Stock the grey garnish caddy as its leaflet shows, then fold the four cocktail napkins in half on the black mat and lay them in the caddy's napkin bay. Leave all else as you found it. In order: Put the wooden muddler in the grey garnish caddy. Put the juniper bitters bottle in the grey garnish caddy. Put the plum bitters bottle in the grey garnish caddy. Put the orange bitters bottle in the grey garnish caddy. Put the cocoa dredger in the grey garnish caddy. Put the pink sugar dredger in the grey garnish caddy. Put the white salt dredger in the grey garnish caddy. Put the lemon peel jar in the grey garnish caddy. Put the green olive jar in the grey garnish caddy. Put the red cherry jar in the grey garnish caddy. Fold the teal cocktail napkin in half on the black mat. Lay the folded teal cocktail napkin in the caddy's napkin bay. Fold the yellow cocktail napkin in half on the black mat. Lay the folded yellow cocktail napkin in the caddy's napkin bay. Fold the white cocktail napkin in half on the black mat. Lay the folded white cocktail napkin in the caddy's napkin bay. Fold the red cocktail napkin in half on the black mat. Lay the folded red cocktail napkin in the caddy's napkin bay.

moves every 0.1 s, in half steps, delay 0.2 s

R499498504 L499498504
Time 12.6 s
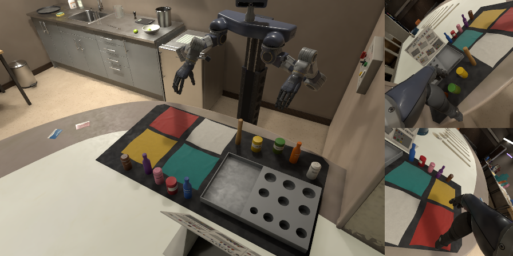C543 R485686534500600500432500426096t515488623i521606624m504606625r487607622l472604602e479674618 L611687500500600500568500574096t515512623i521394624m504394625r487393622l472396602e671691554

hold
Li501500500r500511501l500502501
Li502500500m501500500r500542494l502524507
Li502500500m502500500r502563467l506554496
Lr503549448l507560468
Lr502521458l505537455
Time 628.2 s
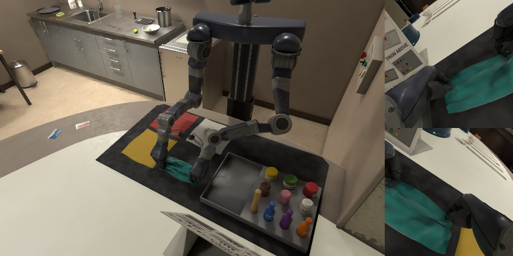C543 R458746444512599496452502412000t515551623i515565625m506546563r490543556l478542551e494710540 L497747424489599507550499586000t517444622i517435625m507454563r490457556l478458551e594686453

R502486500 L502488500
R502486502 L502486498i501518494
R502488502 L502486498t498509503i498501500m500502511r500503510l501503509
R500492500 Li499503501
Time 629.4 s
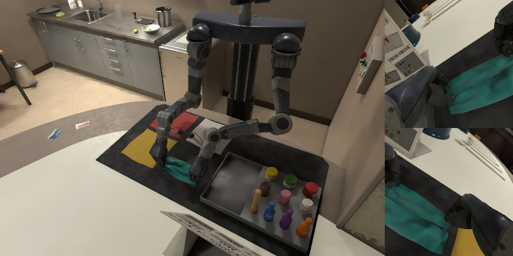C543 R458742444512599496452502412000t516542624i516564625m506544567r490541560l479540554e493710539 L497743424490599507550499586016t515473625i515430626m507456574r490460566l479461560e594685452

R502488502m500499504r500500502l500500502 L502490502
R503490505m500500502 L504490503
R503490505t500498500 L504490503
R506492509r500500502l500500501 L502490502
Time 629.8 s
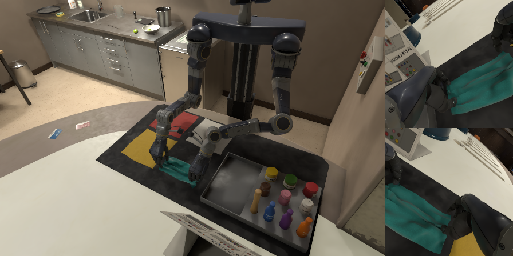C543 R458740444512599496452502412021t515522624i515573626m506543573r490541564l479539558e493710538 L497741424490599507550499586023t515479624i515427626m507456574r490460566l479461560e595685452

R507492516 L503490505
R510496520r500499501 L504490509
R514496525 L508492512
R517498530498500502500 L511494516
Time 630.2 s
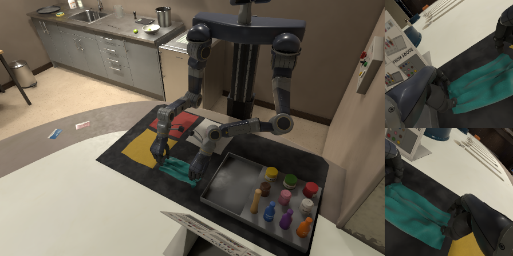C543 R459738447512599496452502412023t515520624i515573626m506543574r490541566l478540559e495710540 L497739424490599507550499586023t515480624i515427626m507456574r490460566l479461560e595684452

R515498529 L514496521
R515498527 L516496523
R514498525 L514498523
R512500521 L510500520
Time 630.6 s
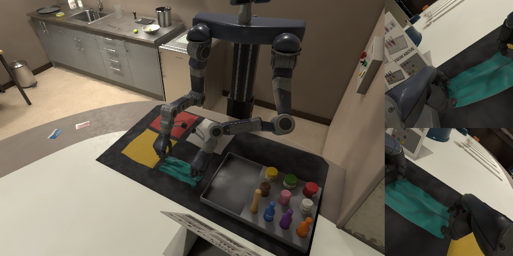C543 R462738452511599495452501412023t515520624i515573626m506543574r490540566l478540559e500711545 L500738428490599507550499586023t515480624i515427626m507456574r490460566l479461560e598686453

R511500518 L509498516
R507500516 L510498514e506498499
R506498511 L508498512
hold
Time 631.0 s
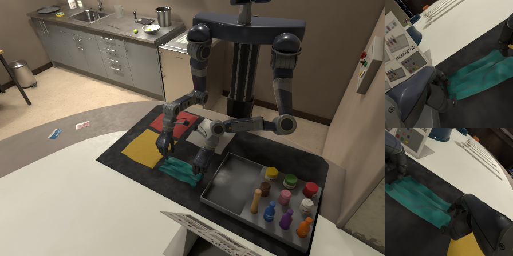C543 R464738456511599495452501412023t515520624i515573626m506543574r490540566l478540559e504711548 L502738432490599507550499586023t515480624i515427626m507456574r490460566l479461560e600687454

hold
L502500502
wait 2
R498500498t500502500i500497500 L498500498t500498500i500503500
R497500493t500506500i500494500 L495500493t500495500i500507500
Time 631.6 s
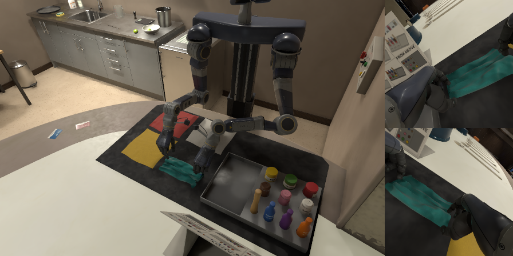C543 R465738457511599495452501412023t515520624i515573626m506543574r490540566l478540559e504711548 L502738432490599507550499586023t515480624i515427626m507456574r490460566l479461560e601687454

R494500489i500494500 L492500488t500495500
R491502484t500505500i500494500 L490502486t500495500
R488502479t500501500i500497500 L487502481t500499500i500504499
R486504477t501507499i501492498m500500499r500500499 L486502479t500494499i501507498m500500499r500500499l500500499
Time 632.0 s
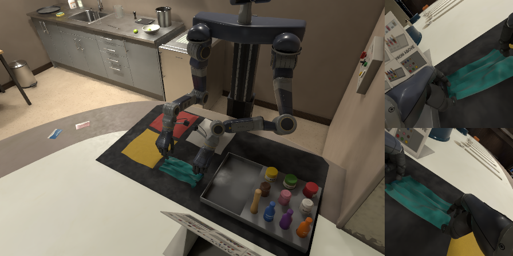C543 R464738455511599495452501412016t515525625i515568626m506543574r490540566l478540559e503711547 L501738431490599507551499586016t515476624i515433626m507456574r490460566l479461560e599687454

R486502477t500503500i500499500m500501500r499500500 L488502479500500498500t500498500i500500499m500501500r500499500l501500500
R488502479t500504499i500495499m500500499 L488502479i500497500r500500501l501500500
R488504479500500500500t499499500i499502500m500500501r500500501 L488502479r500500501l500500501
R488504479t500499500 L489506482t500501500
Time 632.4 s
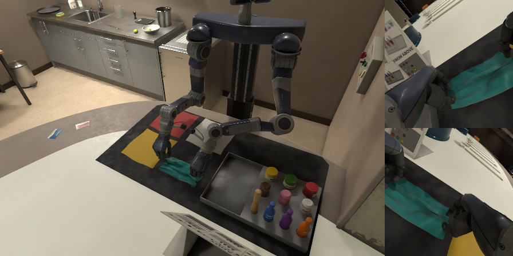C543 R460739450511599495452501412007t515530624i516562625m506544574r490540565l478540559e498711543 L498739426491599508550498586009t515471624i516438624m507456574r490460566l479461559e596685452

R493506484 L492508486
R496506491500500500500 L495508493
R499508496 L498508498l500500499
R500510498 L502508500500500500500
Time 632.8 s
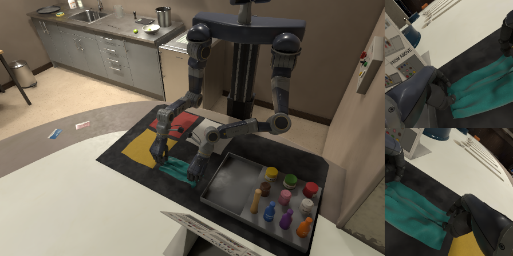C543 R457741445512599496452502412009t515530624i515563625m506544575r490540566l478540559e494710539 L495741421491599508550498586012t515472624i515434625m507457574r490460566l479461560e592684452

R500510500 L502510500
R502510502 L502510502
R502510502 L502510502
R502510502 L502510502e499496496
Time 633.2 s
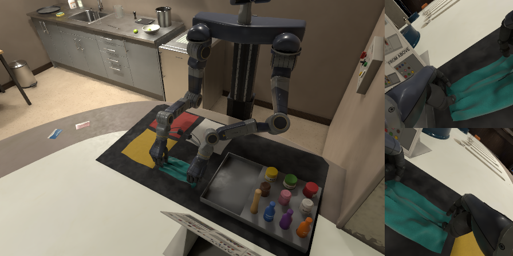C543 R457743444512599496452502412009t515530624i515563625m506544575r490540566l478540559e494710539 L495743421491599508550498586012t515472624i515434625m507457574r490460566l478461559e591684452

R502508502 L502508502e499496496
R502506502 L502504500
R502504502 L502504500
R502502502
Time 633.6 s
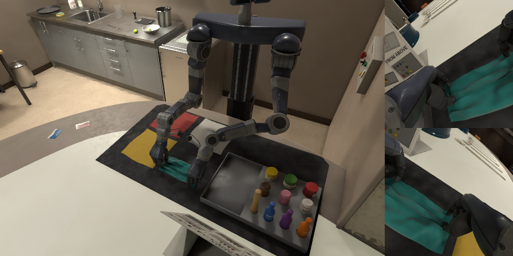C543 R457745445512599496452502412009t515530624i515563625m506544575r490540566l478540559e494710540 L495745421491599508550498586012t515472624i515434625m507457574r490460566l478461559e591684452

L502500502
R502500500
hold
hold
Lt500497500i500501500r500500499
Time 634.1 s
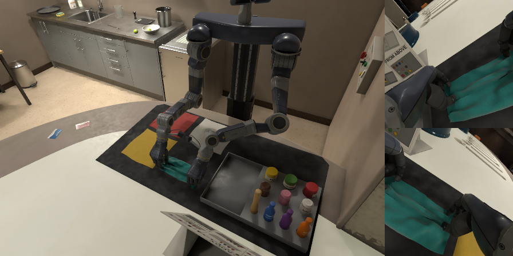C543 R457746444512599496452502412009t515530624i515564625m506544575r490540566l478540559e495710540 L495746421491599508550498586012t515472624i515434625m507457574r490460566l478461559e591684452

R502500502 L504500503t501492499i501505499m500500498r500500497l501499498
R502502502 L502502502t501488497i501510498m500500497
R502504502 Lt501492498i501508498m500500497r500500497l501499497
R502504502 Lt499507501i499495501m499500502r500500502l500500502
R502506502i500501501 L502500500m499500502r500500502l500500502
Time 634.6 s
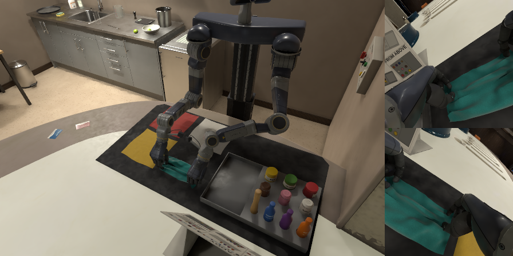C543 R457746444511599496452502412009t515530624i515563625m506544575r490540566l478540559e495710540 L495746421491599508550498586000t516462622i516443623m507457571r490460563l479460557e591684452

L502502500i499493502m500500502r500500502
Rt499499501 Lm500500501r500500501l500501501
Ri499502501
Ri499503500 Li499497501
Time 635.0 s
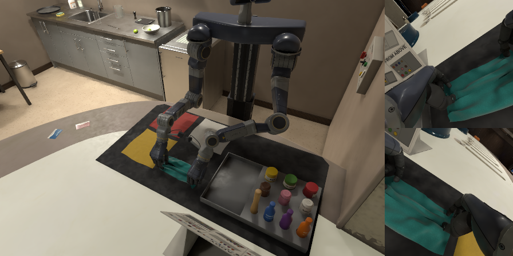C543 R457746444511599495452501412009t515529624i515563625m506544575r490540566l478540559e495710540 L495746421491599508550498586010t515471624i516436625m506457574r490460566l479460559e591684452

Rt499500500
R500500500500500500500
Rt500499500 Li499496501
hold
Ri500501500 Li499495501
Rt500500499
